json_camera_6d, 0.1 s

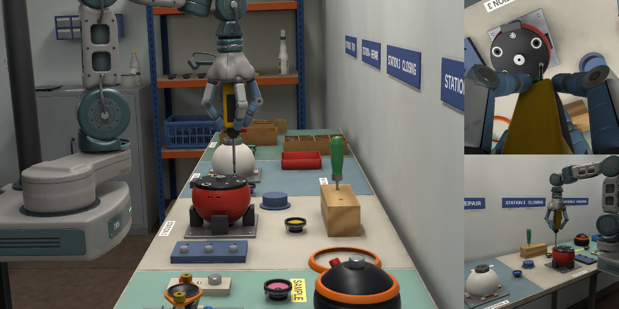R 2 -76 1473, 4 98 20, 94 -10 33, 38, tips 0 -29 156, 28 0 157, 0 29 156, -29 0 157. Base. Camera 467, -4 -98 -20
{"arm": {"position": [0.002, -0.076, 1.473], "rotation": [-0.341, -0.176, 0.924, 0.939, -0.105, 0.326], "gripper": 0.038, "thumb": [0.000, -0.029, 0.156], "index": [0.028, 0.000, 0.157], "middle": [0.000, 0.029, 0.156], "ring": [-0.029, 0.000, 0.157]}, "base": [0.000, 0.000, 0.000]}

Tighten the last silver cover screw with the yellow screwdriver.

{"arm": {"position": [-0.001, -0.071, 1.471], "rotation": [-0.340, -0.176, 0.924, 0.939, -0.106, 0.326], "gripper": 0.024, "thumb": [0.000, 0.001, 0.140], "index": [-0.014, -0.001, 0.128], "middle": [0.001, -0.012, 0.130], "ring": [0.014, -0.001, 0.129]}, "base": [0.000, 0.000, 0.000]}
